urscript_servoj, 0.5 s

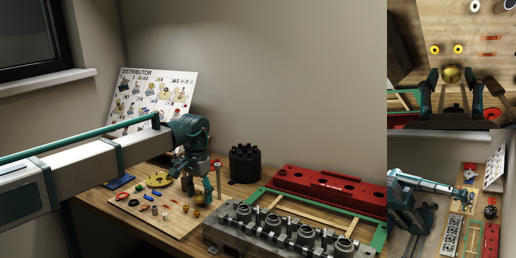R joints 96 88 138 138 0 -88 -4, -33 -731 46, 0 0 -100, 100 -4 0, 58. Torso joints 654. Base. Camera -609 -66 587, 62 -71 -34, -77 -63 -8
servoj([1.6827, 1.5419, 0.138, 0.138, -0.0018, -1.5419, -0.0699])
rq_move(100)
set_torso([0.654])
set_base([0.000, 0.000, 0.0000])

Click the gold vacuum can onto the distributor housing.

servoj([1.6827, 1.5412, 0.138, 0.138, -0.0018, -1.5408, -0.0698])
rq_move(163)
